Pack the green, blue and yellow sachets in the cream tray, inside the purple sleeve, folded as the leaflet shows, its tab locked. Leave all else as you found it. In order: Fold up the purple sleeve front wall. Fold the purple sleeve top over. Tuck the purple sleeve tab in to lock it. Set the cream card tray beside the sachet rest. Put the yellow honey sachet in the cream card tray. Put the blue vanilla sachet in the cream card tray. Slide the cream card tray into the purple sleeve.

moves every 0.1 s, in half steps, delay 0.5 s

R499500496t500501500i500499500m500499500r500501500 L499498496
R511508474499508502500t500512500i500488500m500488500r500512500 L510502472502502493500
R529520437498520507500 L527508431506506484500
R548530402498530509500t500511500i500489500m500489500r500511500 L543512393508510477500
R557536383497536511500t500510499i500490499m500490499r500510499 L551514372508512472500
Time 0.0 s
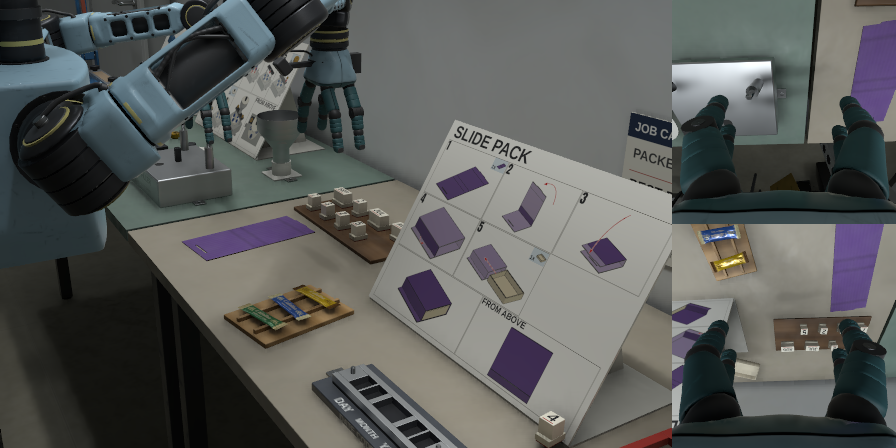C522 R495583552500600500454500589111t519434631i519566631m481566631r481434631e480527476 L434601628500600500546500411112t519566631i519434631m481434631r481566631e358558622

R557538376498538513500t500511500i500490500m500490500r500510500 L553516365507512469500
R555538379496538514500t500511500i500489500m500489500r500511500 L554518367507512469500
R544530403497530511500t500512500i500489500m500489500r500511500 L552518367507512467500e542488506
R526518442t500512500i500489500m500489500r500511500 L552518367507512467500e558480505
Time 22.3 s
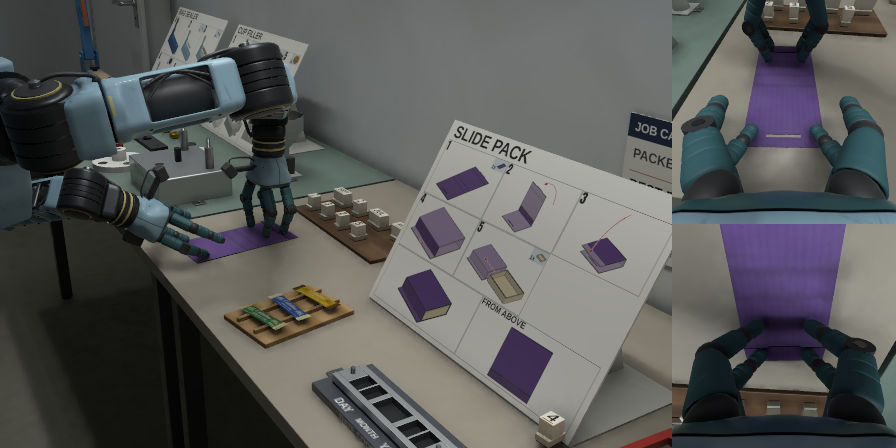C522 R465635587494600496444500583040t519472631i519529631m481527631r481472631e470556517 L436633566570553549557500418112t519566631i519434631m481461632r481539632e332621575

R522424516507500489500m500502497
R519428513506500492500m500500499
R516448512504500493500m500499500
R511472509502500493500
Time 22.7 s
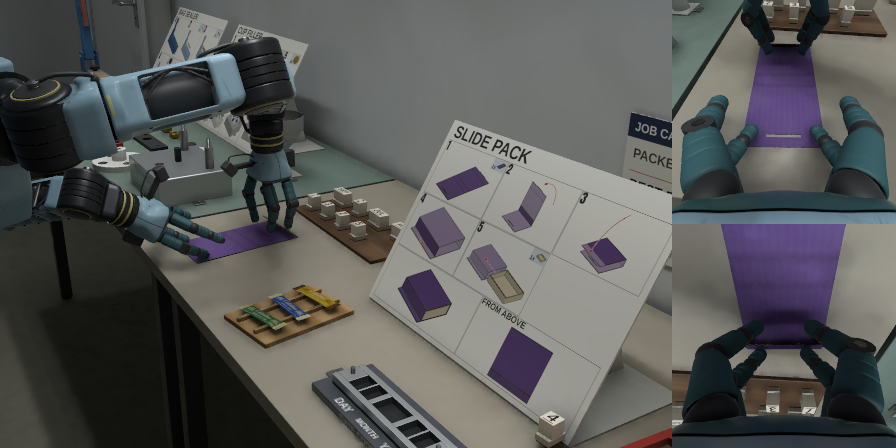C522 R468632589504600503443500582040t519472631i519529631m481528633r481471632e470552515 L436633566570553549557500418112t519566631i519434631m481461632r481539632e332621575

hold
R502496501501500498500
hold
hold
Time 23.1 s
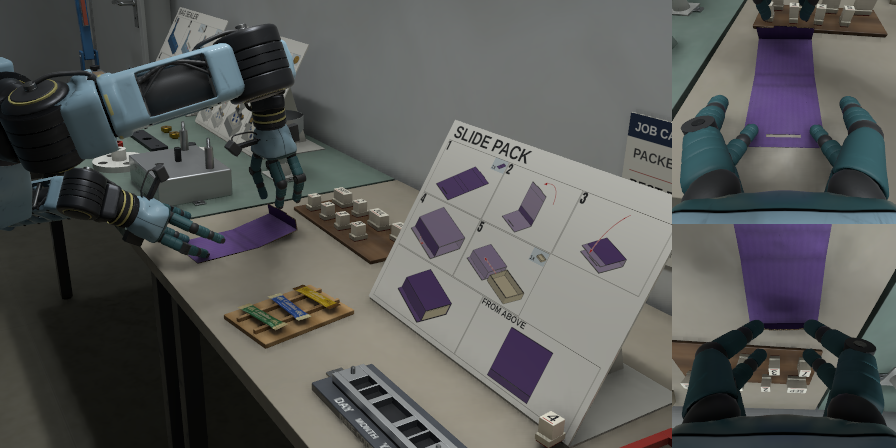C522 R472620591510599507443499582040t519472631i519529631m481530631r481471631e470548513 L436633566570553549557500418112t519566631i519434631m481461632r481539632e332621575

hold
R511518507
R524536516499500502500
R532550522
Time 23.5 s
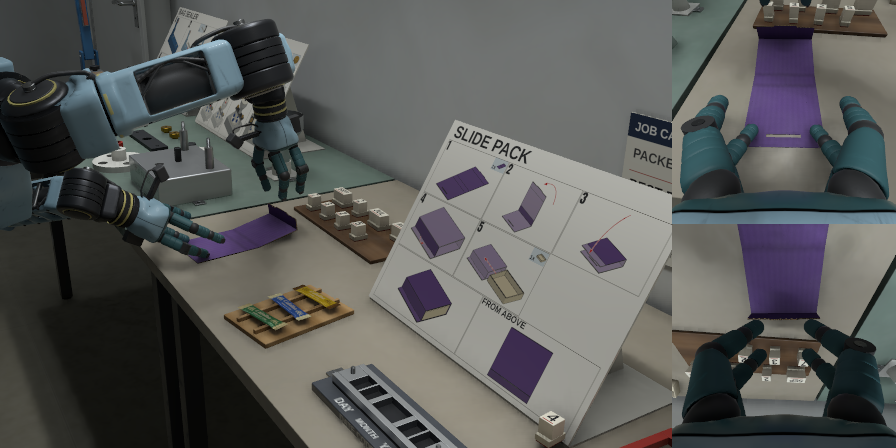C522 R473619592512599508443500582040t519472631i519529631m481529631r481471631e470547513 L436633566570553549557500418112t519566631i519434631m481461632r481539632e332621575

R532556524499500502500
R526568517
R516576510499500502500
R504560501493500511500
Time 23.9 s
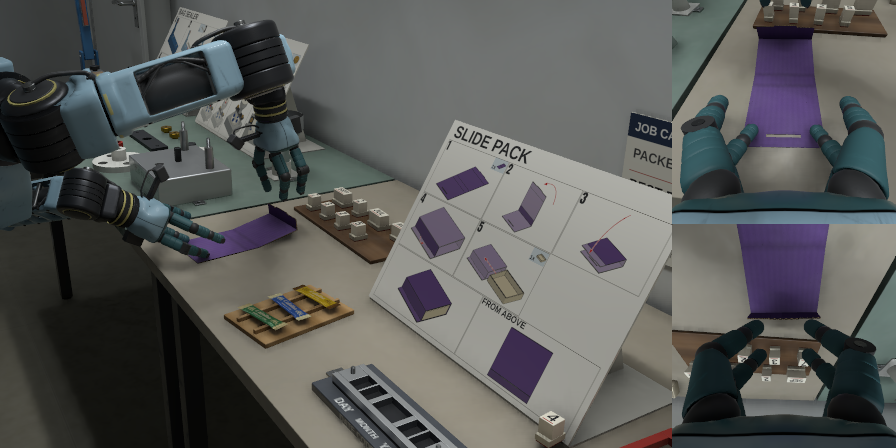C522 R474621593512599508443500582040t519472631i519529631m481529631r481471631e470549514 L436633566570553549557500418112t519566631i519434631m481461632r481539632e332621575

R495534497485500521500
R490504495482500524500
R488486495484500524500
R489478493485500521500
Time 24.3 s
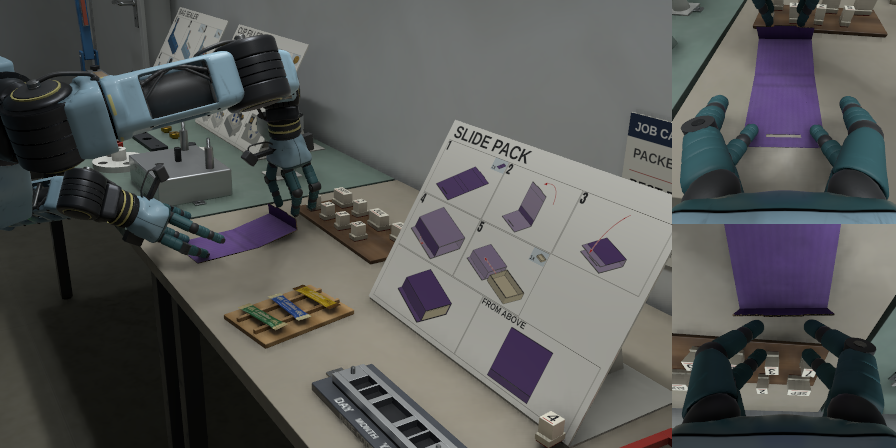C522 R478631596510599507443500582040t519472631i519529631m481529631r481471631e468555519 L436633566570553549557500418112t519566631i519434631m481461632r481539632e332621575

R487474491485500521500
R481468487489500518500
R471464481491500513500i500499501
R460466472
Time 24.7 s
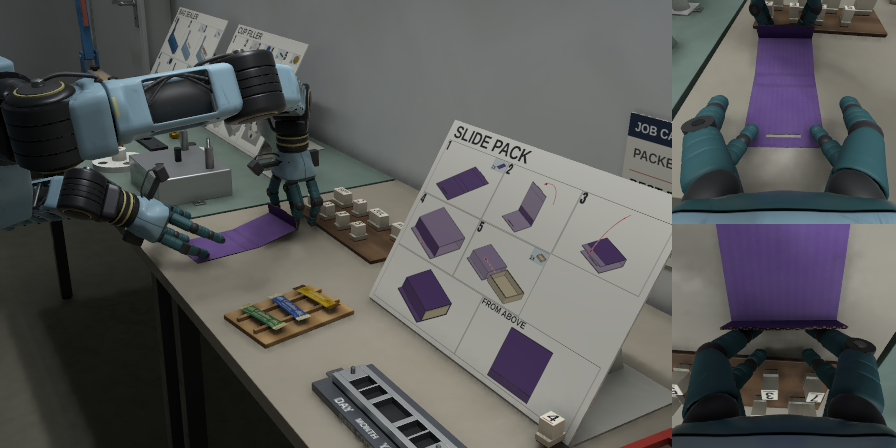C522 R477635595498600498443500582040t518472631i519529631m481529631r481471631e466559523 L436633566570553549557500418112t519566631i519434631m481461632r481539632e332621575

R452472466t501499500e519468467
R446488460
R442504459
R444516460501500498500t499500500i500501499
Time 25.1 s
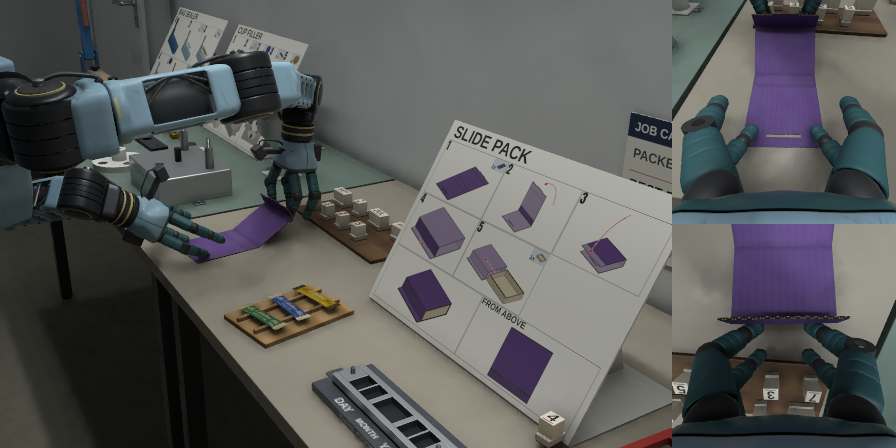C522 R474629593487599492443500582040t518472631i519528631m481529631r481471631e465559525 L436633566570553549557500418112t519566631i519434631m481461632r481539632e332621575

R450524465503500495500t499501500
R473532479507500489500t498502500
R494540495509500487500
R506540505511500486500
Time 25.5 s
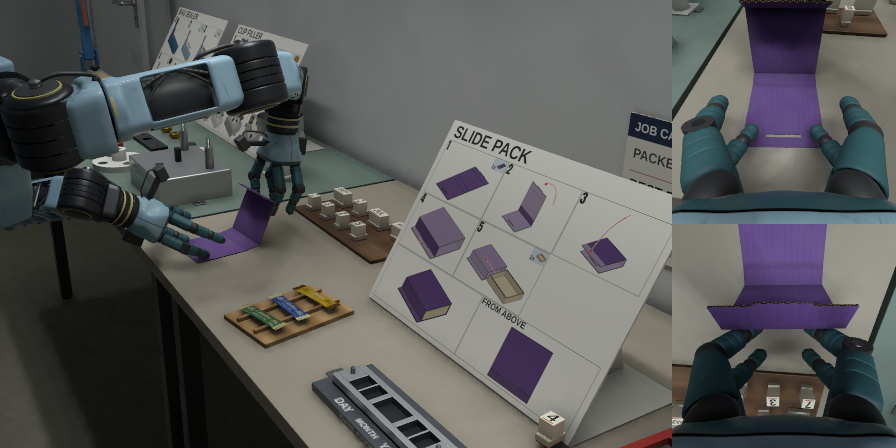C522 R466626587487599491443500582040t519471631i519528632m481529631r481471631e469554518 L436633566570553549557500418112t519566631i519434631m481461632r481539632e332621575

R504536505509500489500t501500500
R498524499505500494500t501499500i500500501
R494512495500500500500
R491500492497500503500t501498500
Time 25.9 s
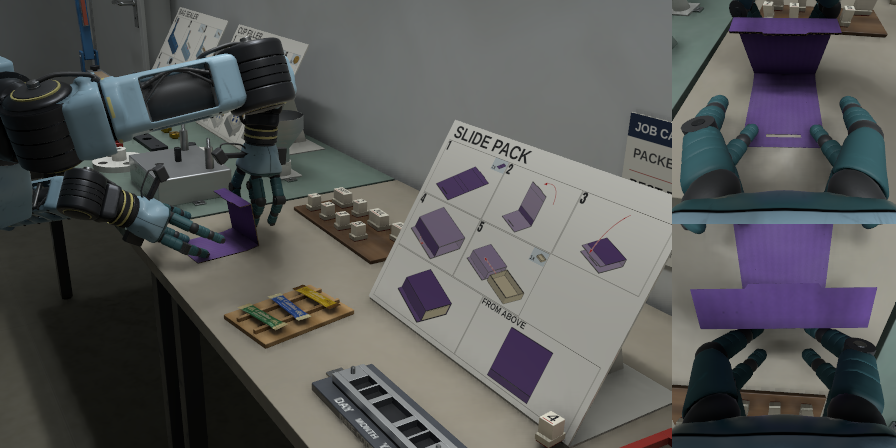C522 R460631583492600494443500582039t517473631i519528631m481529631r481471631e471553514 L436633566570553549557500418112t519566631i519434631m481461632r481539632e332621575

R489494491494500508500t502498500i500501501
R486490489494498508500t502497500
R484488488494498508500t502497501
R484490490494500508500t502497501
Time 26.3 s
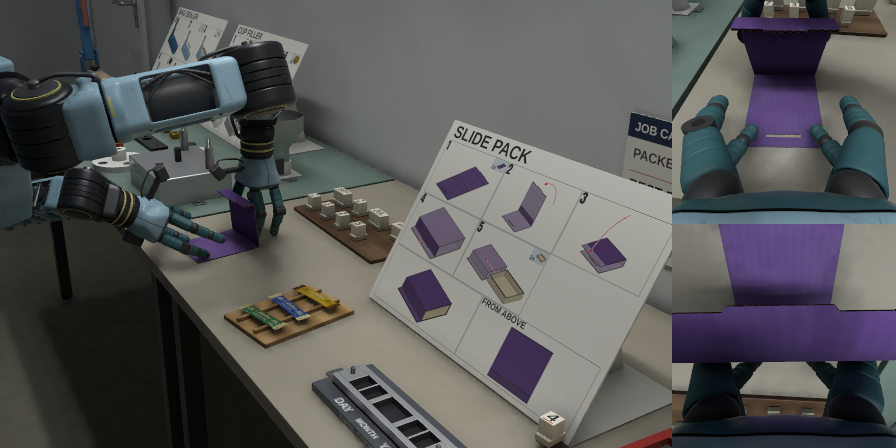C522 R461635584496600498444500583039t518472631i519528631m481529631r481471631e471554514 L436633566570553549557500418112t519566631i519434631m481461632r481539632e332621575

R492492494492500509500t501499501i500499499
R509494508491500513500t499501500
R527490519488500516500t497504500
R537482524485500521500t496506499
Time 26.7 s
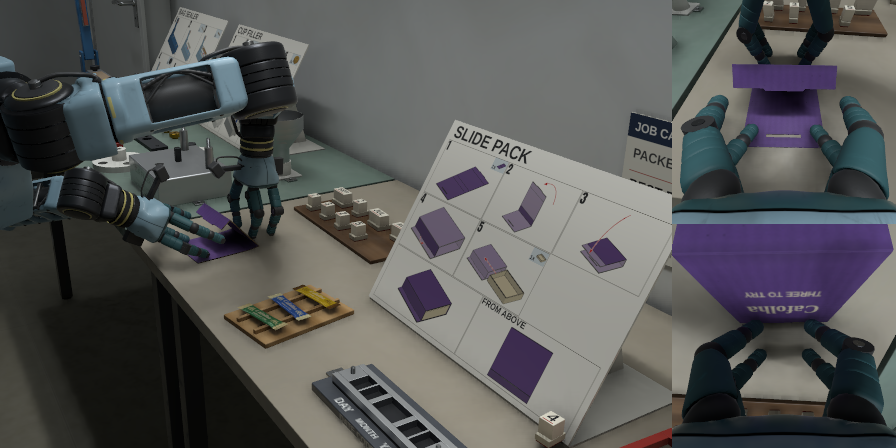C522 R459634582492600495443500582042t519470631i519529632m481529631r481471631e471554513 L436633566570553549557500418112t519566631i519434631m481462632r481539632e332621575

R534476523484500524500t497506498
R522480516489500518500t500501499
R511490509493500511500t502498500
R503496503t502497501
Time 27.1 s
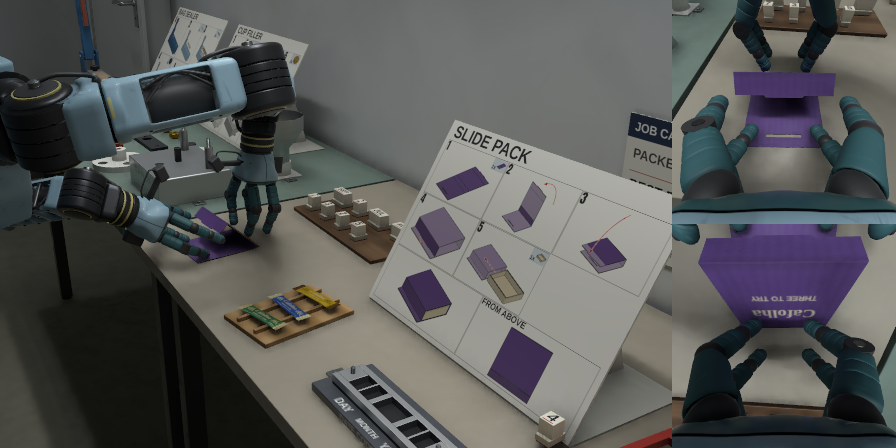C522 R459632582486598490443500582041t519470632i519528631m481529631r481471631e470555515 L436633566570553549557500418112t519566631i519434631m481462632r481539632e332621575

hold
Rt501499500
Rt500499500
R502504501503500497500
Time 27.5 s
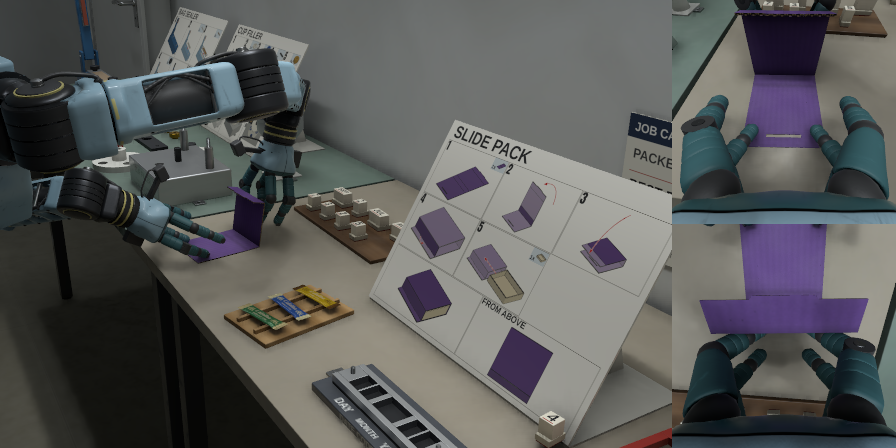C522 R464629585475595483443500582037t517474630i519528631m481529631r481471631e467558521 L436633566570553549557500418112t519566631i519434631m481462632r481539632e332621575

R505508503507500489500
R507514504512500484500
R508516506515500479500
R508524506518500476500
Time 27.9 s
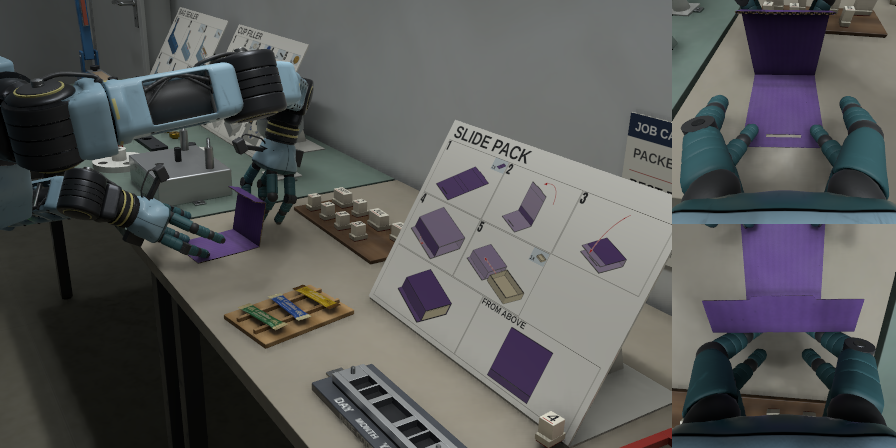C522 R464629585475595482443500582039t519472631i519528631m481529631r481471631e467558522 L436633566570553549557500418112t519566631i519434631m481462632r481539632e332621575

R502532501520500469500
R494536495520500471500
R484526490516500478500
R477514486511500488500
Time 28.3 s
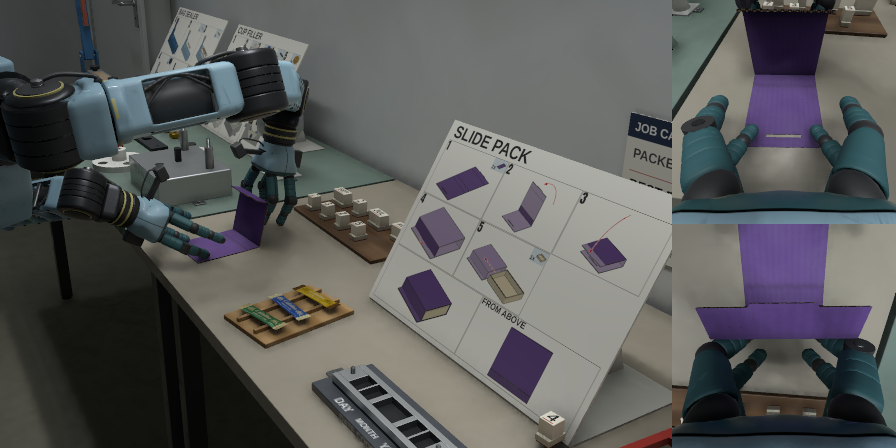C522 R465631586482598487443500582040t518472631i519528631m481529631r481471631e468557520 L436633566570553549557500418112t519566631i519434631m481462632r481539632e332621575

R476506484e504486486
R479502487
hold
R494500495
